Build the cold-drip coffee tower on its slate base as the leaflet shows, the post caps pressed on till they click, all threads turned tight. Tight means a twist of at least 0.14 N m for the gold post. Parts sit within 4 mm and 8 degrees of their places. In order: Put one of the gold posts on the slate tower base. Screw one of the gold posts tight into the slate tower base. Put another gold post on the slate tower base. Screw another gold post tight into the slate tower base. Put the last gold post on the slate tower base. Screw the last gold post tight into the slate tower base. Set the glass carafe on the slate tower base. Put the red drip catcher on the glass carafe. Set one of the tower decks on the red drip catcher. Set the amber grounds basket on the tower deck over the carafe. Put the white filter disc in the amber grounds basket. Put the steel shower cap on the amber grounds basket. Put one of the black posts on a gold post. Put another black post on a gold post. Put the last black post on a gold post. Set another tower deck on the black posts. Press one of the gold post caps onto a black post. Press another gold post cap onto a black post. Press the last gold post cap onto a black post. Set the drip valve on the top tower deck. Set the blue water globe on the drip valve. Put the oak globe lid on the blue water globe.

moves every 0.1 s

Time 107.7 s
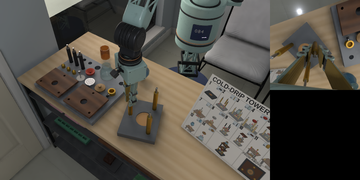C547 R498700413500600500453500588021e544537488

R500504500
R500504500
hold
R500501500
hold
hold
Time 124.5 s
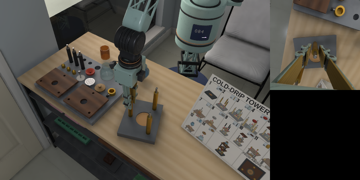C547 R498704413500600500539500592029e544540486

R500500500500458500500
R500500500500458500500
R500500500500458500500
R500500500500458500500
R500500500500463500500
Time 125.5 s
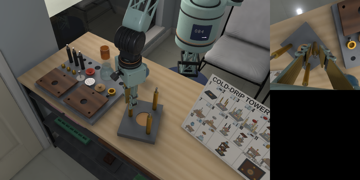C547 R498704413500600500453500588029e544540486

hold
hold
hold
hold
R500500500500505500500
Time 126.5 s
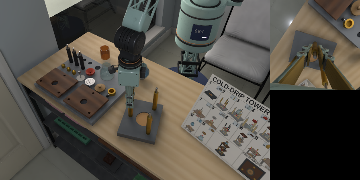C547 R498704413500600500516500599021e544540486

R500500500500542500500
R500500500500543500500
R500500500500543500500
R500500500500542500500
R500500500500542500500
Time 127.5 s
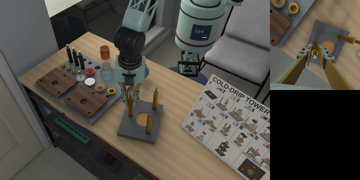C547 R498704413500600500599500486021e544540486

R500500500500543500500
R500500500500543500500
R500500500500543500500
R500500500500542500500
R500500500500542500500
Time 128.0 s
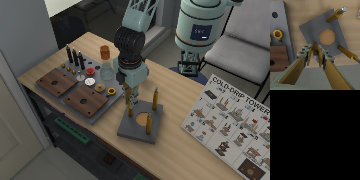C547 R498704413500600500561500420021e543540486

R500500500500542500500
R500500500500542501500
R500500500500543501500
R500500500500542500500
R499500500500542500500
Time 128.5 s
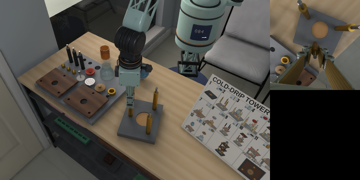C547 R498704413500600500488500401021e544540486

R499500500500542500500
R500500500500543500500
R500500500500543500500
R500500500500542500500
R500500500500542500500
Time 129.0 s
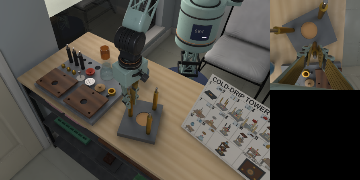C547 R498704413500600500422500437021e544540486

R500500500500542500500
R500500500500542500500
R500500500500543500500
R500500500500535500510
R500500500500519500508
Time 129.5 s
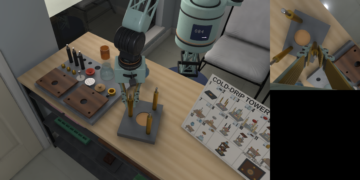C547 R498704413500600500400500502021e544540486

hold
hold
hold
hold
hold
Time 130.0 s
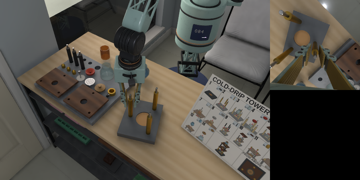C547 R498704413500600500400500503029e544540486

hold
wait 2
R500500500500483500500
R500500500500465500500
R500500500500457500500
R500500500500457500500
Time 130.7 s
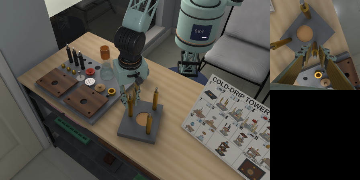C547 R498704413500600500409500458029e544540486

R500500500500458500500
R500500500500458500500
R500500500500458500500
R500500500500457500500
R500500500500457500500
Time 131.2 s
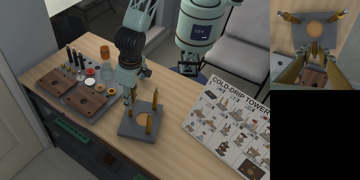C547 R498704413500600500465500406029e544540486

R500500500500458500500
R500500500500458500500
R500500500500458500500
R500500500500458500500
R500500501500458500500
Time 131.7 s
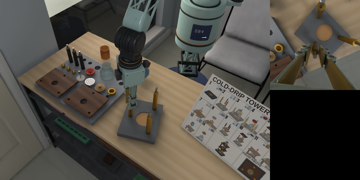C547 R498704412500600500540500409029e544539486

R500500501500458500500
R500500500501457500500
R500500500501457500500
R500501499500458500500
R500500500500458500500
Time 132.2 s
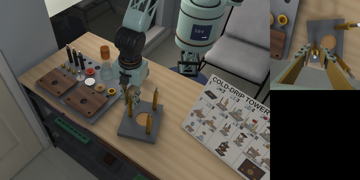C547 R498704413500600500593500463029e544540486

R500500500500458500500
R500500500500458500500
R500500500500458500500
R500500500500458500500
R500500500500457500500
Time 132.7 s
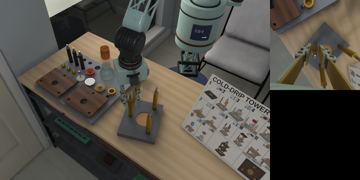C547 R498704413500600500592500538029e544540486

R500499500500457500500
R500500500500458500500
R500500500500458500500
R500500500500458500500
R500500500500458500500
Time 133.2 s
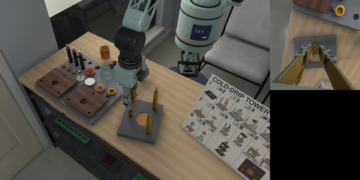C547 R498704413500600500539500592029e544540486

R500500500500457500500
R500500500500457500500
R500500500500458500500
R500500500500458500500
R500500500500463500500
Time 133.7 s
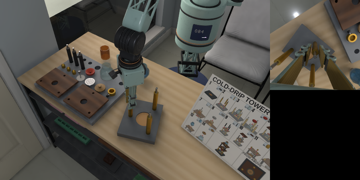C547 R498704413500600500464500593029e544540486

R500500500500478500500
hold
hold
R500500500500501500471
hold
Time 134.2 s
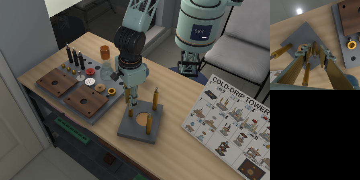C547 R498704413500600500453500588029e544540486

hold
hold
hold
hold
R500500500500505500500
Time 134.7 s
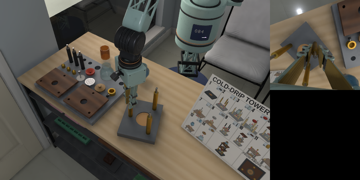C547 R498704413500600500453500588021e544540486

R500500500500520500500
R500500500500535500500
R500500500500542500500
R500500500500543500500
R500500500500542500500
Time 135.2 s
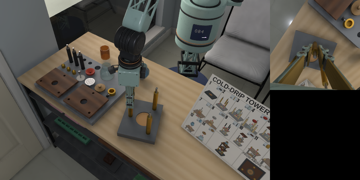C547 R498704413500600500517500599021e544540486

R500500500500542500500
R500500500500542500500
R500500500500543500500
R500500500500543500500
R500500500500542500500
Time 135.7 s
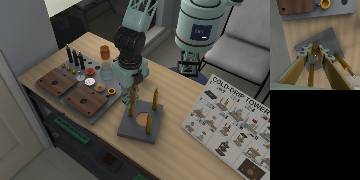C547 R498704413500600500581500559021e544540486

R500500500500542500500
R500500500500542500500
R500500500500542500500
R500500500500542500500
R500500500500543500500
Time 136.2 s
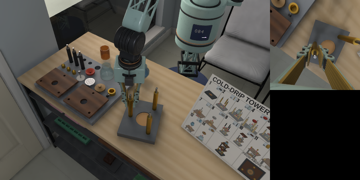C547 R498704413500600500599500486021e544540486

R500500500500543500500
R500500500500542500500
R500500500500542500500
R500500500500543500500
R500500500500543500500
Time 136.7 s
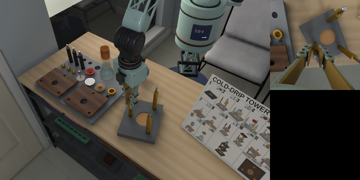C547 R498704413500600500560500420021e543540486

R500500500500542500500
R500500500500542500500
R500500500500542500500
R500500500500542500500
R500500500500543500500
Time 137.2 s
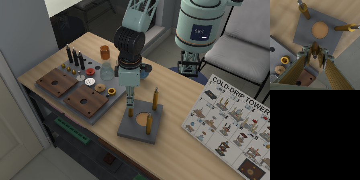C547 R498704413500600500488500401021e543540486

R500500500500543500500
R500500500500542500500
R500500500500542500500
R500500500500542500500
R500500500500543500500
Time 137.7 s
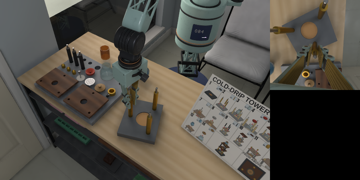C547 R498704413500600500422500438021e543540486

R500500500500543500500
R500500500500542500500
R500500500500542500500
R500500500500534500510
R500500500500518500508
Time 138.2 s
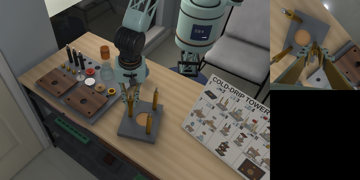C547 R498704413500600500400500502021e544540486

hold
R500500500500500500500
hold
hold
hold
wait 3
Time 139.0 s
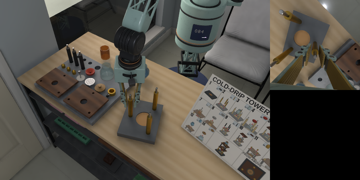C547 R498704413500600500400500503029e544540486

R500500500500483500500
R500500500500466500500
R500500500500458500500
R500500500500457500500
R500500500500457500500
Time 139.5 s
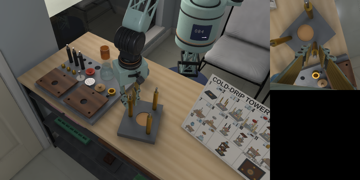C547 R498704413500600500413500451029e544540486

R500500500500457500500
R500500500500458500500
R500500500500458500500
R500500500500458500500
R500500500500458500500
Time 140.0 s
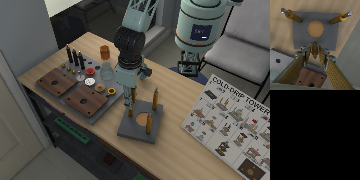C547 R498704413500600500473500404029e544540486

R500500500500458500500
R500500500500458500500
R500500500500458500500
R500500500500458500500
R500500500500457500500
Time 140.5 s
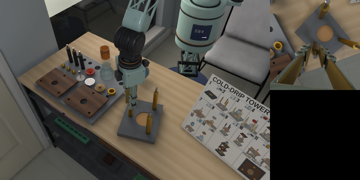C547 R498704413500600500547500412029e543540486

R500500500500457500500
R500500500500458500500
R500500500500458500500
R500500500500458501500
R500500500500458501500
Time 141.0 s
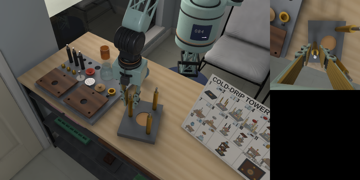C547 R498704413500600500596500471029e544540486

R500500500500458500500
R500500500501458500500
R500500500500458500500
R500500500500457500500
R499500500500457500500
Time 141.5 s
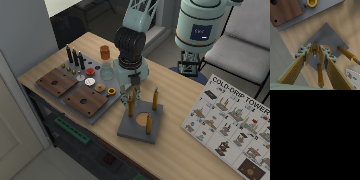C547 R498704413500600500589500546029e544540486

R500500500500458500500
R500500500500458500500
R500500500500458500500
R500501500500458500500
R500500500500458500500
